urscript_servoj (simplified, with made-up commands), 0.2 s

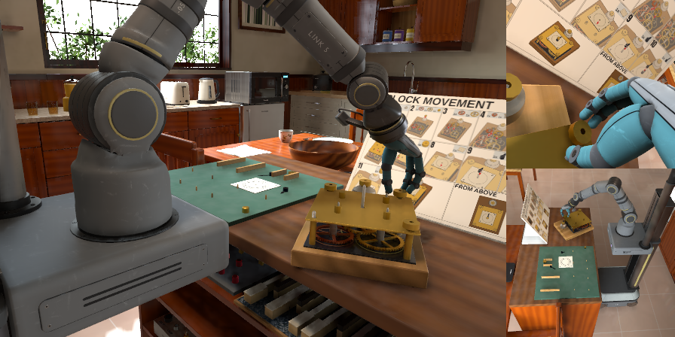R joints 1 27 -26 108 48 15 -42, 518 -182 108, -2 1 -100, 93 -37 -2, 31, tips 12 18 104, 20 61 106, 6 61 106. Torso joints 593. Base. Camera -145 -499 323, 65 71 -26, 74 -67 1
servoj([0.0242, 0.4798, -0.4517, 1.8861, 0.8381, 0.2667, -0.7376])
rq_move(158)
set_thumb([0.012, 0.018, 0.104])
set_index([0.020, 0.061, 0.106])
set_middle([0.006, 0.061, 0.106])
set_torso([0.593])
set_base([0.000, 0.000, 0.0000])

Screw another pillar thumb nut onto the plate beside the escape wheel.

servoj([0.4509, 0.5388, -0.1213, 1.7190, 0.9641, 0.6167, -1.4973])
set_torso([0.594])
set_base([0.000, 0.000, -0.0001])
